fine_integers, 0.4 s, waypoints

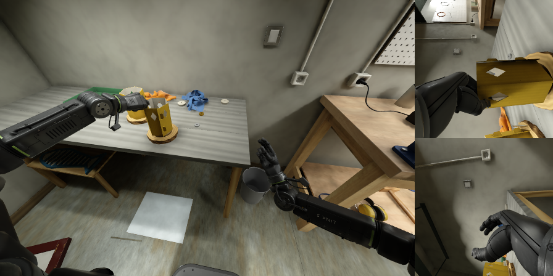R 523 -130 929, 21 67 71, 98 -13 -17, 36, tips 13 15 104, 20 64 105, 5 63 105, -8 34 55, -18 32 50. L 633 381 974, 71 29 -64, -51 84 -19, 0, tips 12 -35 103, 20 -41 105, 5 -43 105, -9 -36 47, -18 -35 43. Base. Head 9 42. Camera 136 14 1290, 73 12 -67, 16 -99 0
52327,-12989,92905,-7565,-4195,-15401,3618,1288,1477,10441,2004,6376,10527,529,6335,10548,-799,3370,5530,-1805,3248,5008,63330,38106,97435,-7052,21510,722,0,1197,-3526,10298,1981,-4135,10504,503,-4294,10491,-873,-3620,4708,-1837,-3489,4299,0,0,0,1561,7342

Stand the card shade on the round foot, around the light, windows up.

52328,-12992,92907,-7561,-4190,-15402,3626,1300,1478,10442,2003,6456,10528,526,6342,10544,-881,3360,5564,-1791,3247,5019,63456,38203,97085,-7228,21189,168,0,2019,-7643,6896,1101,-1491,8632,291,-1940,8731,-903,-3562,4681,-1802,-3489,4291,-3,3,0,1546,7339
